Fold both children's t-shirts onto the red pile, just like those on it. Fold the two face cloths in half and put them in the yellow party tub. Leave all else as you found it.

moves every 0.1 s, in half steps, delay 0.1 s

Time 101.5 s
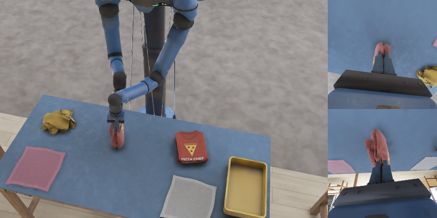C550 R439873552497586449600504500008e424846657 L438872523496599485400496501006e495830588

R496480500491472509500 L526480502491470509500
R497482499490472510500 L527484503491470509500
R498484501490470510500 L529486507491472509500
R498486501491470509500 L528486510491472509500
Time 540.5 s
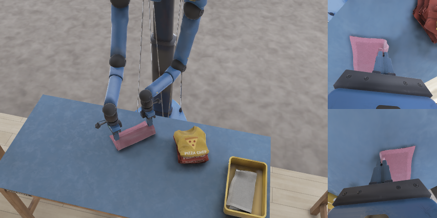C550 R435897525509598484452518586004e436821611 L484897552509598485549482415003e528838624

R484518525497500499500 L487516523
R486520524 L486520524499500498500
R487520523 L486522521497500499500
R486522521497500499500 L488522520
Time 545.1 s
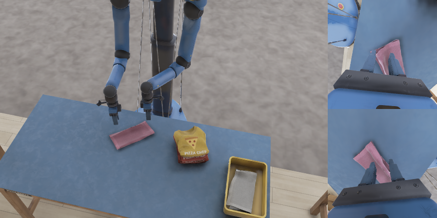C550 R432900560509597478500522597038e438840652 L482900569504598482494482402037e536841636

R528500519504528495500 L509500484505532502500
R529500516504528495500 L507500483505532502500
R531502515504528495500 L507500483505534502500
R534502516504526495500 L506500481505534502500
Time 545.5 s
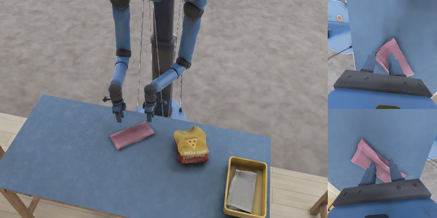C550 R438900564508597478522520596038e439841656 L485900565499599485469486406037e537841635

R534500516504526495500 L504502477505534502500
R534502513504528495500 L504504477505534502500
R536502512504528495500 L503504476506532503500
R537504514507528496500 L503506476508532502500
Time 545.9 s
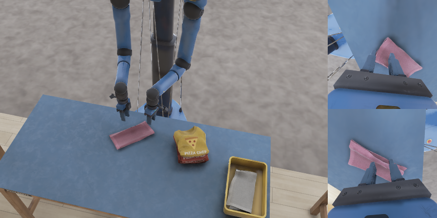C550 R446901567506598480542516589038e441841658 L486901560494599491445489417037e535840631

R538504511507528496500 L500506475505534502500
R539504508504526495500 L499508473505534502500
R539506508504526495500 L499510473505532502500
R539508508504524495500 L498512476505530502500
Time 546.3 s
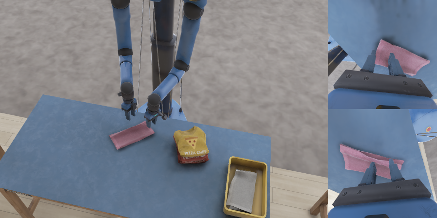C550 R454901569505598483561510579038e442841659 L486903554491600498426492433037e532838624

R532506505503520496500 L496510480505524502500
R523504504503516496500 L496506484504518503500
R514502504501510497500 L497504490501512502500
hold
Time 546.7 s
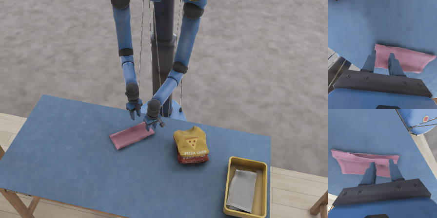C550 R461903571505599485573507568038e443841658 L485905550490599504415493448037e530836617

R501500502500500500500
hold
hold
R509502504505506502500 L501506502501500497500
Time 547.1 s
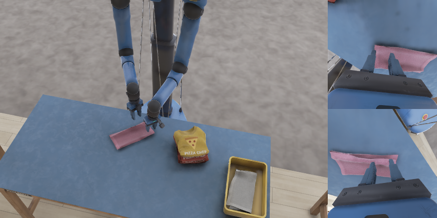C550 R462903571505599485574506567038e443841658 L485905549489599504414493450037e529836616

R519506510508512502500 L499512503503500496500
R523512513511516503500 L496518505503500494500
R522516515514518504500 L497522506503500494500
R516520509514518504500 L497526504503500494500
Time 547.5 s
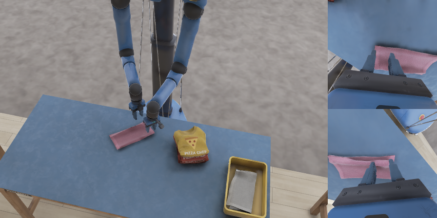C550 R465905573503599490579504561038e444841656 L485908550493600506413496450037e528835615

R508522507511516503500 L498528501502500495500
R504524503507512501500 L500528500
R501526502504506498500 L500526500
R500520500501504497500 L500522500
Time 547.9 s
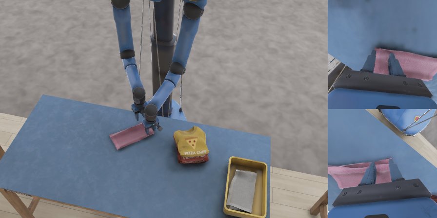C550 R468910575500600498586501552038e446840652 L484914550496600508413500450037e526833612

R500514500 L501516502
R500508500 L501508502
L500502500500500500497
L500500500500500500508
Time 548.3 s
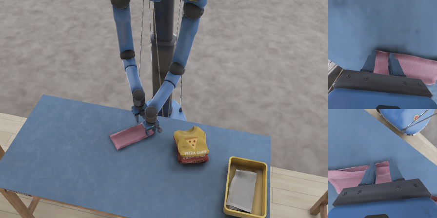C550 R468913575501600499587500550038e446840651 L484918550496600507413500450037e525833611

hold
hold
hold
hold
L500502500
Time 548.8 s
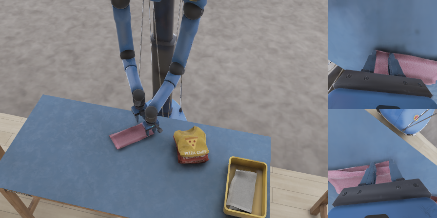C550 R468913574501600499587500550038e446840651 L484918550496600507413500450035e525833611

L498506501
L498510501
L498510501
hold
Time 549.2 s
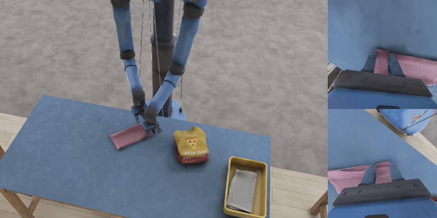C550 R468913575501600498587500550038e446840651 L484919550496600507413500450035e525832610

hold
L500502500
L501504502
hold
L501504502
hold
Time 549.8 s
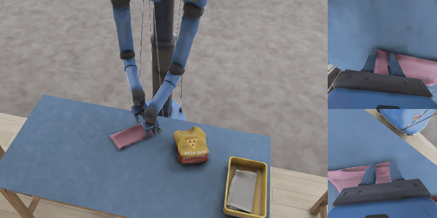C550 R468913575501600498587500550038e446840651 L484920550496600507413500450035e525832610

hold
hold
hold
L501506502
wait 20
R504502491
R507504485500502500500
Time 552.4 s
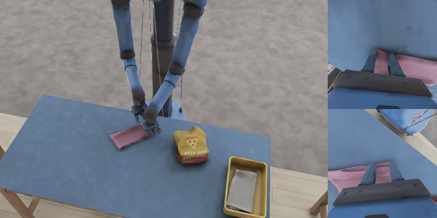C550 R468914574501600499587500550038e446840651 L484920550496600507413500450035e524832610

R507506485
R505508488
R502512495
R502514499
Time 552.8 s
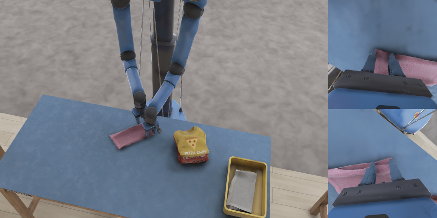C550 R469915571501600498587500549038e447839647 L484920550496600507413500450035e524832610

R500516500
R500518500
R498516501
R497512506
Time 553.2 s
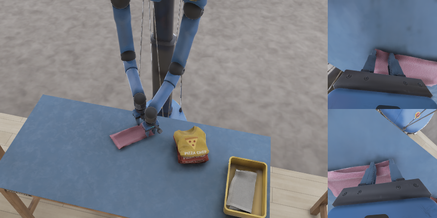C550 R469919572501600498587500549038e447839646 L484920550496600507413500450035e524832610

R493508513
R491504516
R489504517
R492500514
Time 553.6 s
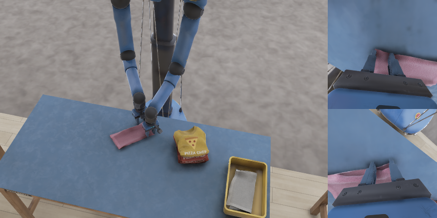C550 R468920574501600498587500549038e447839649 L484920550496600507413500450035e524832610

R496494509499500503500
R501490506498500505500
R504484503497500506500
R502480499497500506500
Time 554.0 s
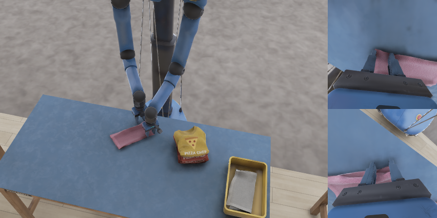C550 R467919576498600497587503549038e446840652 L484920550496600507413500450035e524832610

R502488499
R500496500
hold
hold
hold
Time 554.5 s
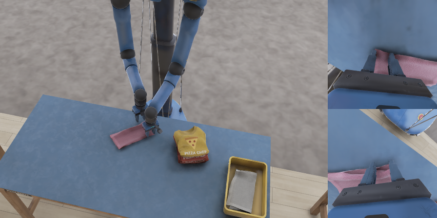C550 R467916576496600496587505549038e446840653 L484920550496600507413500450035e524832610

hold
hold
R501502497
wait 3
R500492496501500497500
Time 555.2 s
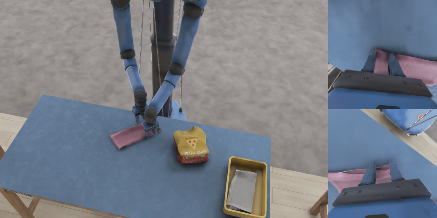C550 R467917576496600496587505549038e446840652 L484920550496600507413500450035e524832610

R502486492502500495500
R506488485503500494500
R507492480503500494500
R507500480
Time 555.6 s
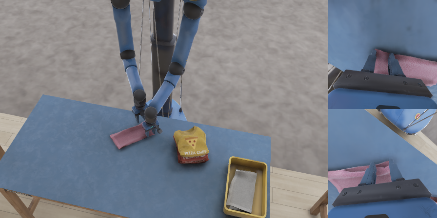C550 R468914574500600498587501549038e446840651 L484920550496600507413500450035e524832610

R506506485
R502514492
R501520497
R500518500
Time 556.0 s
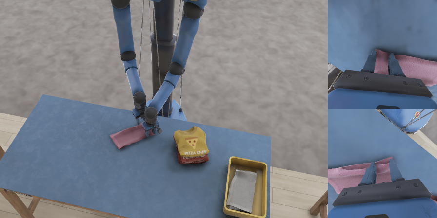C550 R469916571501600498587500549038e447839647 L484920550496600507413500450035e524832610

R500514500
hold
hold
hold
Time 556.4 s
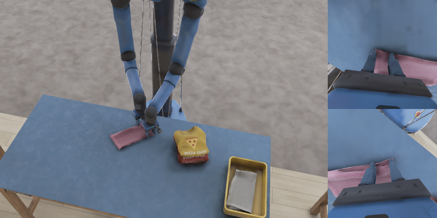C550 R469919571501600498587500549038e447839646 L484920550496600507413500450035e524832610

R500502500
R500506500
R501506497
R501506497
R500508500
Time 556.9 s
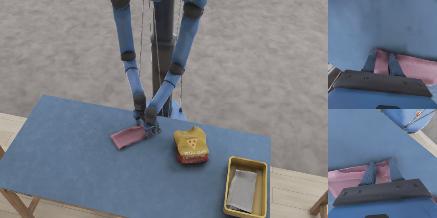C550 R469919571501600498587500549038e447838646 L484920550496600507413500450035e524832610

R500508500
hold
hold
R499506503
R497506506
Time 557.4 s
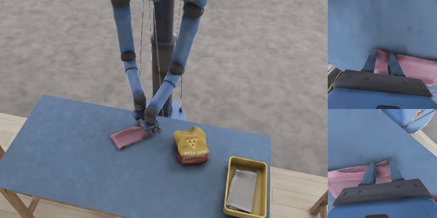C550 R469920571501600498587500549038e448838645 L484920550496600507413500450035e524832610

R494508510
R493508513
R492506514
R493508515
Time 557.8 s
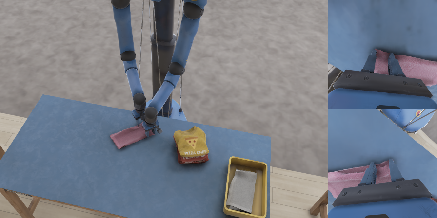C550 R469920572501600497587500549038e447839647 L484920550496600507413500450035e524832610

R493508513
R496508509
hold
R497508506
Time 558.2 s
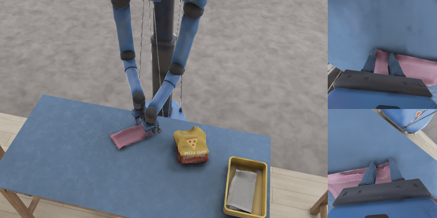C550 R468920573502600497587500549038e446839649 L484920550496600507413500450035e525832610

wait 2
R497500506501500502500
R494496510502498504500
R497492511502498508500
R505484504500500512500
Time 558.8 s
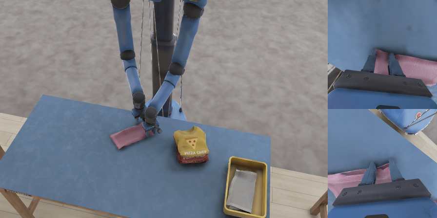C550 R467919574500600497587501550038e446840650 L484920550496600507413500450035e524832610

R511486499497500511500
R515492494496498509500
R513496495497500506500
R511498496497500504500
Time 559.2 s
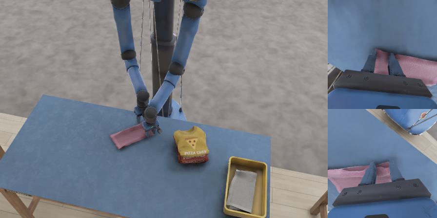C550 R470917574492600495586509550038e448840650 L484920550496600507413500450035e524832610

hold
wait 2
R499500498500500500507
hold
hold
